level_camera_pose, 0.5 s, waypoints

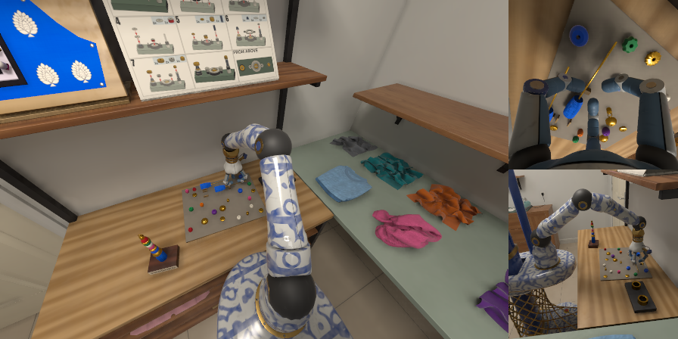R -104 671 606, 0 100 0, 37 0 -93, 28, tips 0 -22 133, 19 11 132, -19 11 132. Base. Camera 1501, 0 69 72, 100 0 0
R474668402500600500537500407028t500500500i500500500m500500500 B500500500

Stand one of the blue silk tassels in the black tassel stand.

R477673403
